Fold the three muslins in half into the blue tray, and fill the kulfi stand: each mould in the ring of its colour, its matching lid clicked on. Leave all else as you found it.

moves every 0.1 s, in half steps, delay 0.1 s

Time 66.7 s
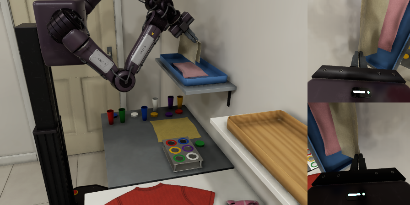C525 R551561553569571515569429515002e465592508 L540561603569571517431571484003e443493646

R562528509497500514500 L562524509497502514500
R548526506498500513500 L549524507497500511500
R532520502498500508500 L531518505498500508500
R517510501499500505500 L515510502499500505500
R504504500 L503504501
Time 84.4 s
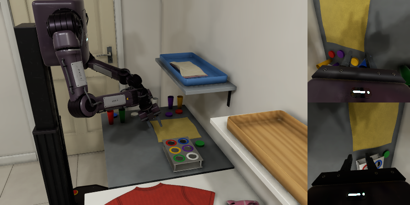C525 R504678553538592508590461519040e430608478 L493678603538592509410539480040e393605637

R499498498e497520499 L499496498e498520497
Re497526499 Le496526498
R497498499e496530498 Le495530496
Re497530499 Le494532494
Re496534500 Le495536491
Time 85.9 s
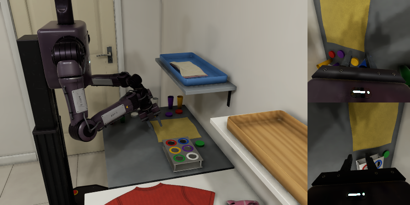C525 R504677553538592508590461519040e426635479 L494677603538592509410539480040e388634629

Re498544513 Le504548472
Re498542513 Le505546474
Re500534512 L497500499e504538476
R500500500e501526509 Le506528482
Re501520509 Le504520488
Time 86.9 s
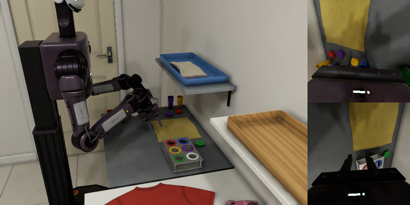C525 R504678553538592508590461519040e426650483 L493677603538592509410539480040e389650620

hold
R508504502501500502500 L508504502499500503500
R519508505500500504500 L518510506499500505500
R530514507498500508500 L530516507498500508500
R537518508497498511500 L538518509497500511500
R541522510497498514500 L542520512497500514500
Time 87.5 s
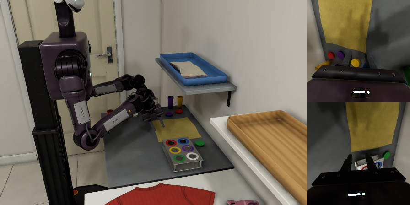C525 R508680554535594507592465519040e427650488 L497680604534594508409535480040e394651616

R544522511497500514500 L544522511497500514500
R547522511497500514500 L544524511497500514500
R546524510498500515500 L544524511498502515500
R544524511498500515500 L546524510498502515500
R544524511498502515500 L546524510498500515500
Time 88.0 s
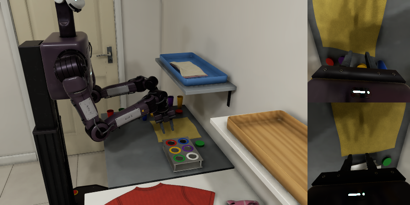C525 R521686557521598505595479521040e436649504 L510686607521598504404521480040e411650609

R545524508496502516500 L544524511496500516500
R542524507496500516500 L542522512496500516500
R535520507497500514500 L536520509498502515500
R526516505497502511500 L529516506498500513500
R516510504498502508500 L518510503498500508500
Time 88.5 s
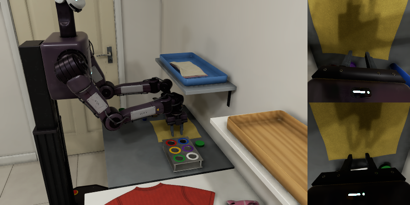C525 R532693559506600502598494521040e451641514 L521693610506600501402506480040e430643609

R510504501499500505500 L511504503
L504500500500500500500
L500500500
R497498499 L497498499500500500500
hold
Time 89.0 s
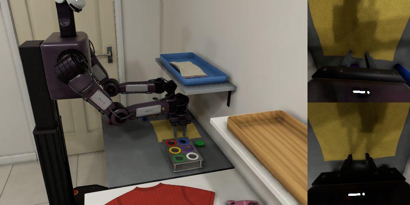C525 R536695560500600500598500520040e456637517 L526695611500600500402500480040e436640610

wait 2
R499500498
hold
R499498498
hold
R499498498
hold
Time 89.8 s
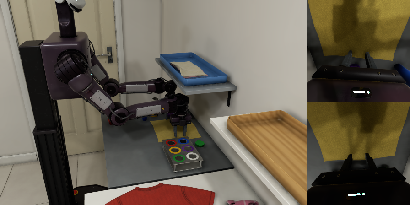C525 R536695560500600500598500520040e456637517 L526695611500600500402500480040e436640609

R499500498 L497500499
R497504499 L499504498
R497506499 L499508498
R499508498 L498508501
R500508500 L498508501
R499510498 L497508499
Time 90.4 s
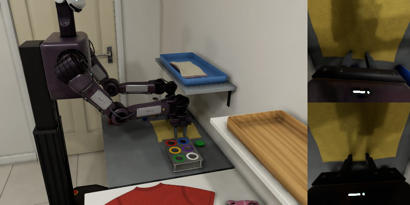C525 R536697560500600500598500520040e456636517 L526697611500600500402500480040e436640610

R497508499 L497508499
R497506499 L497506499
L497502499
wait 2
R497502499500500500490 L497502499500500500490
hold
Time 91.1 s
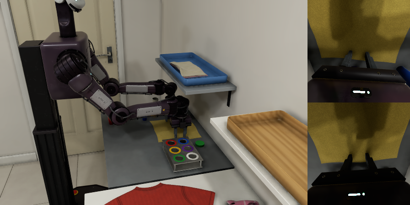C525 R537699560500600500598500520040e457636517 L526699611500600500402500480040e436640610

hold
hold
hold
hold
R499502498500500500492 L499502498500500500493
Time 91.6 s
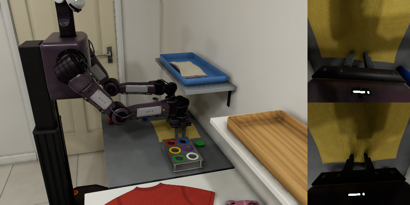C525 R536699560500600500598500520031e457636517 L526699611500600500402500480030e436640610

hold
hold
hold
R497502499502500499492 L497502499500500500490
L497502499500500500490
hold
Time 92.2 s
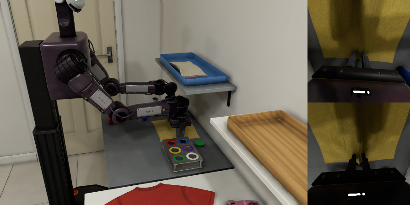C525 R536699560501600500598499520015e457636517 L526699611500600500402500480014e436640610

hold
R499502498500500500493 L497502499500500500495
hold
L496504500500500500497
hold
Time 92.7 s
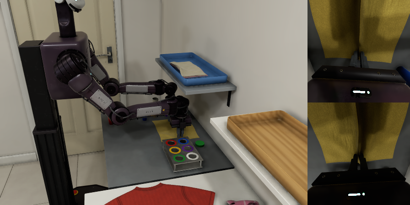C525 R537699560501600500598499520007e457636517 L526699611501600500402501480003e436640610

R497502499500500500495
hold
hold
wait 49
R496488498501500497500 L496490500501500497500
R496474498502500492500 L496476500503500493500
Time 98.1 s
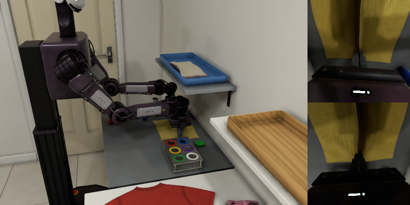C525 R537699560501600500598499520002e457636517 L526699611501600500402501480003e436640610

R496462498502500485500 L495462499503500486500
R493458497504498479500 L492456498504498479500
R493460497506498475500 L492458498506498475500
R495464499507500473500 L495464499507500473500
R495466499507500473500 L495466499505500474500
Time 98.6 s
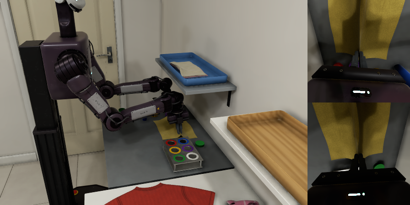C525 R536690560516599503596484521002e450642511 L525690611516599504403516479003e427645611

R495464499505500474500 L495466499505500474500
R493464497505500474500 L495464499507500473500
R493464497507500473500 L492464498507500473500
R489460497507500473500 L487458498507500473500
R486452497507500473500 L485454498505500474500
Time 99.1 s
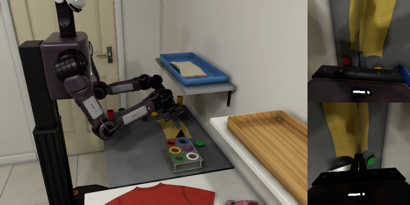C525 R534680560541591509589458519002e443646498 L524680611541591509411542481003e414648619

R478444495504500476500 L477446493504500476500
R470440493505500481500 L469440491505500481500
R463440490503500486500 L463440490503500486500
R459444487 L459442487
R456448482 L455448483
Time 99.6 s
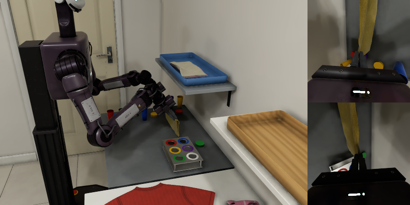C525 R528665558558580513579440517002e442646483 L517665609558580513421559483003e404647631

R453452477 L452454480
R451454474 L452454475
R451454474499500503500 L453452473499500503500
R454452472 L454452472
R461452470499500503500e483504499 L459452471499500503500
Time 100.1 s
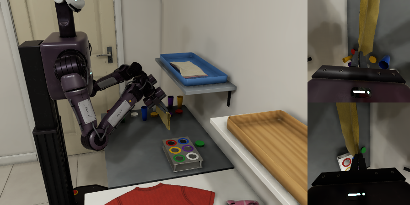C525 R516653553558580513578440517002e436647479 L506653604558580513422560483003e399649627

R469458472e488502500 L467458473
R475466478e490504504 L475464475
R482474483e493502507 L482474483499500503500
R488482488498500501500e497502507 L489484490
L495492496
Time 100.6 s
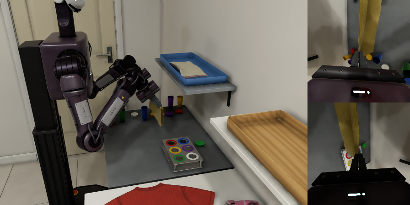C525 R507641546557581513580442517002e432648479 L496641596556582512420558483003e401650623

hold
hold
hold
R497498499
hold
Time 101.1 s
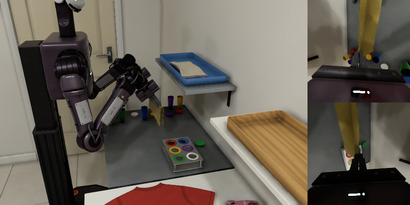C525 R507641545556582512580443517002e432648480 L496640596556582512420557483003e402650622

L497500499
R496498500
hold
hold
hold
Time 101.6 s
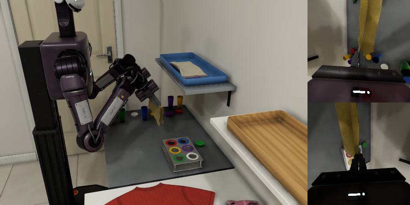C525 R506640545556582512580443517002e432648479 L496641596556582512420557483003e402650623

hold
hold
hold
hold
hold
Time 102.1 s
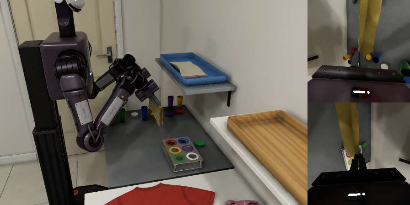C525 R506640545556582512580443517002e432648479 L496641596556582512420557483003e402650623

hold
hold
hold
hold
hold
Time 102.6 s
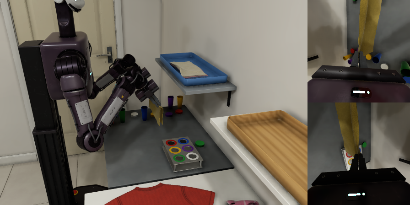C525 R506640545556582512580443517002e432648479 L496641596556582512420557483003e402650623

hold
R500494500 L498494501e501494509
R500484500e501486502 L498484501e501484509
R497472499e500474500 L497472499e499472503
R497462499e498464501 L497462499e501464497
R497452499e501460506 L497452499e504460495
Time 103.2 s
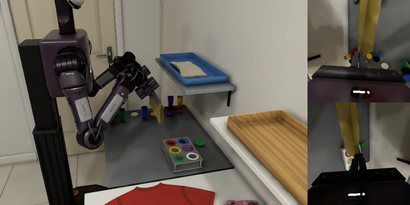C525 R507636545556582512580442517002e432645480 L496636596556582512420557483003e402646624

R497446499e505460509 L497446499e507460493
R498450501e503460505 L497452499e506460494
R498458501e501458502 L498458501e502460499
R497460499e500460500 L498460501e500460500
R497458499e500460500 L497458499e502460499
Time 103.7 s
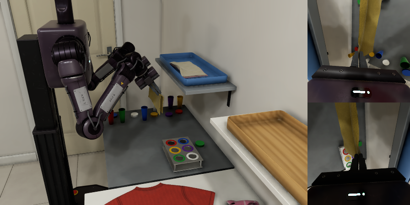C525 R507623545556582512580442517002e433634481 L496623596556582512420557483003e403635623

R497458499e499460503 L497458499e502460499
R497460499e498460501 L497460499e499458503
R497460499e500460500 L497458499e500458500
R497460499e500458500 L497460499e500458500
R497456499e501458502 L498458501e502460499
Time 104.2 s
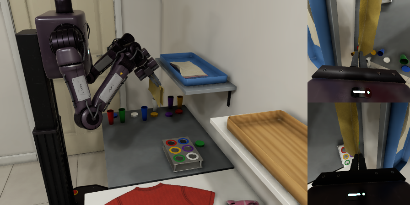C525 R506612545556582512580443517002e432622481 L496612596556582512420557483003e403624623

R497456499e501460502 L498458501e502460499
R498460501e501460502 L497458499e502460499
R498464501e499460498 L497462499e499458503
R497472499e495460491 L497472499e494460509
R497486499e496476493 L497486499e494476506
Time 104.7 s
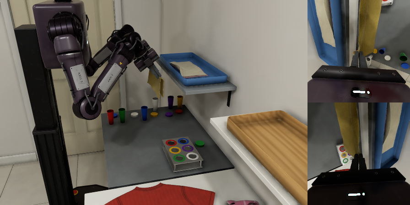C525 R507601545556582512580442517002e433611480 L496601596556582512420557483003e403613623

Le500494500
hold
hold
hold
R497496499
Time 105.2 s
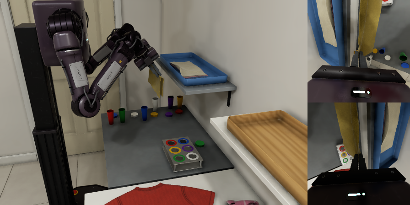C525 R507601545556582512580443517002e432608479 L496601596556582512420557483003e402610624

hold
hold
hold
hold
hold
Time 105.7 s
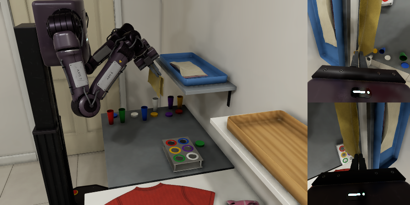C525 R507600545556582512580443517002e432608479 L496601596556582512420557483003e402610624

R500480500501500495500 L500480500501500495500
R502460499503500486500 L502460499503500486500
R506440499503500482500 L506442499505500481500
R513426499504500479500 L513428499504502479500
R522416501505500478500 L520416502504500479500
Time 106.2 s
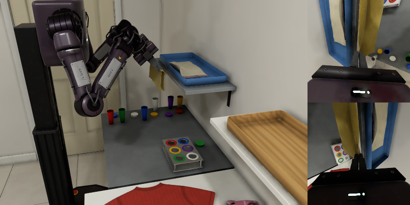C525 R508591545564575513574434516002e436607478 L497591596564575514426566485003e405608627

R525412503506500480500 L525412503505500481500
R529412506504500484500 L531412505504500484500
R534416505503498486500 L534414505503498486500
R545422508503498489500 L542420507503498489500
R555432509502498492500 L550432509502498492500
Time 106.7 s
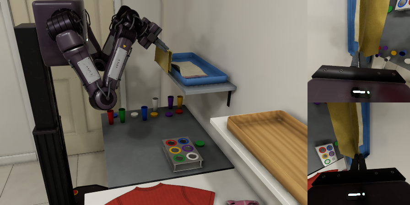C525 R517568546575564517562423514002e448604486 L506568597575564517438577487003e422605625

R567452513 L564454512
R577476514500500500500 L576476512500498500500
R583490513498500504500 L581490514499500505500
R583494513498500508500 L582496515498500508500
R581498514497500511500 L581498514497500511500
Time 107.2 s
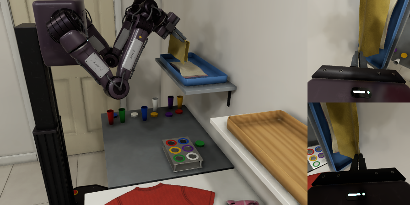C525 R538559550574565517563424515002e459598500 L526560601574565517437576486003e438597619

R579504515497500511500 L579502515497500511500
R578514513497502514500 L579512515497500514500
R576522512497502514500 L577524514495500515500
R563526511497500514500 L563526511497500514500
R549526507497500511500 L548526510497500511500
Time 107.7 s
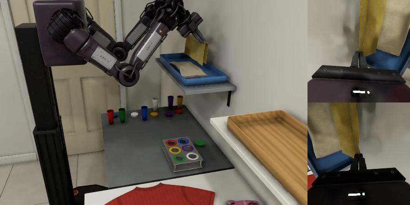C525 R560563554565574515573433517002e469587511 L549563604565575514427566484003e451587613

R531518505498500508500 L530518507498500508500
R515510502499500505500 L516512504499500505500
R505504501
hold
hold
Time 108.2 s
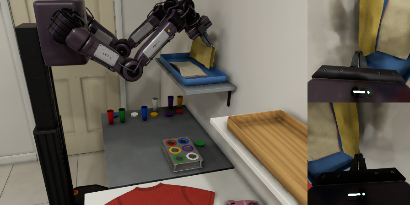C525 R567567556561578514576438518002e473582514 L556567606560579513423562483003e455582612

hold
hold
hold
hold
L497498499
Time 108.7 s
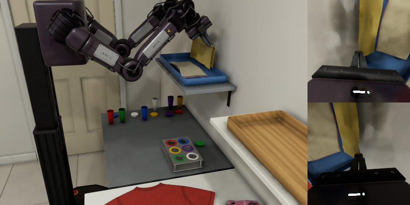C525 R567567555561578514576438518002e473582514 L556567606560579513423562483003e455582612

hold
hold
hold
hold
hold
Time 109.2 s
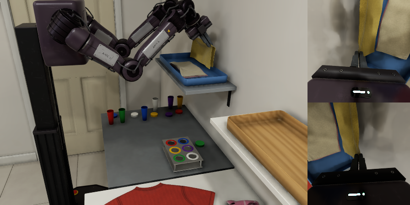C525 R567567555561578514576438518002e473582514 L556567606560579513423562483003e455582612

hold
hold
hold
R499506498 L498506501
R500514500 L501514502
R496522500 L497524499
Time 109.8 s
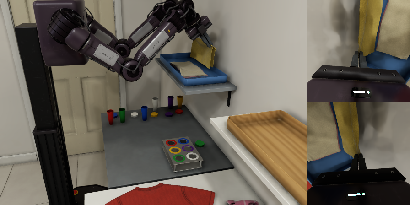C525 R567567555561578514576438518002e473582514 L556567606560579513423562483003e455583612

R489526497 L487526498
R475524494 L475524497
R464520494 L465520493
R460518492 L460520492501500497500
R461518493501500497500 L460520492
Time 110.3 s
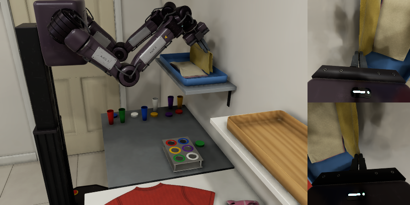C525 R563574555561578514576438518002e468588512 L552575605560579513423562483003e450588613

R464522494501500495500 L464522494501500497500
R468526494 L466524495501500495500
R470526493501500497500 L468526494501500495500
R468528494501500495500 L469528495
R466528495 L469528495501500497500
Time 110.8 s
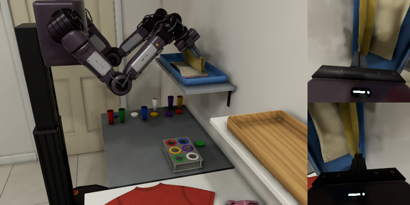C525 R554581553563576515574435517002e461596506 L543581603564576514426565484003e441596617

R468528494501500497500 L468528494501500495500
R469528495501500497500 L468528494
R471528494501500495500 L469528495501500497500
R471528494 L471528494501500497500
R471528494501500497500 L471528494501500495500
